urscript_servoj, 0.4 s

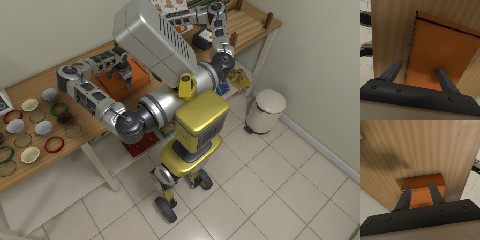R joints 102 45 -112 96 103 -58 -43, 504 -165 122, 15 29 -95, -99 4 -15, 43. L joints 98 15 -111 90 89 -69 -16, 470 24 79, 14 0 -99, 99 -3 14, 87. Torso joints 452. Base. Camera -356 372 1007, 40 -37 -84, -66 -75 2
servoj([1.7853, 0.7843, -1.9549, 1.6684, 1.7940, -1.0085, -0.7533]) # right
rq_move(156) # right
servoj([1.7025, 0.2534, -1.9376, 1.5721, 1.5587, -1.2015, -0.2731]) # left
rq_move(53) # left
set_torso([0.452])
set_base([0.000, 0.000, 0.0000])

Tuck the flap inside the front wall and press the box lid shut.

servoj([1.9824, 1.2310, -2.1442, 2.1591, 1.1272, -0.9530, -0.4028]) # right
rq_move(186) # right
servoj([1.7386, 0.2631, -1.9059, 1.5750, 1.6094, -1.2500, -0.2975]) # left
rq_move(145) # left
set_torso([0.448])
set_base([0.000, 0.000, -0.0001])
